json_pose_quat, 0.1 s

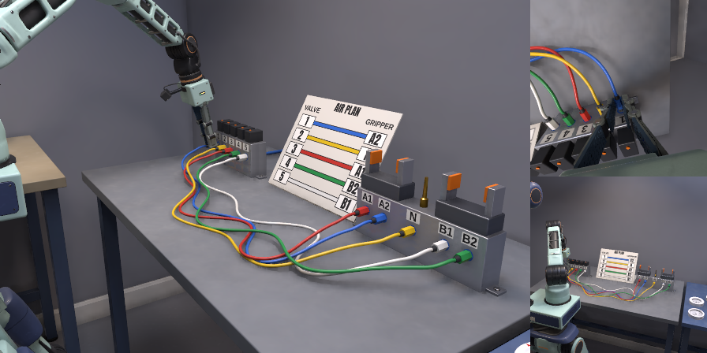R 645 298 72, 26 0 -97, 1 100 0, 15. Base. Camera 19 -992 422, 51 80 -31, 84 -54 0
{"arm": {"position": [0.645, 0.298, 0.072], "rotation": [0.130, 0.007, 0.991, -0.002], "gripper": 0.015}, "base": [0.000, 0.000, 0.000]}

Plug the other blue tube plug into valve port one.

{"arm": {"position": [0.648, 0.298, 0.072], "rotation": [0.136, 0.007, 0.991, -0.001], "gripper": 0.000}}
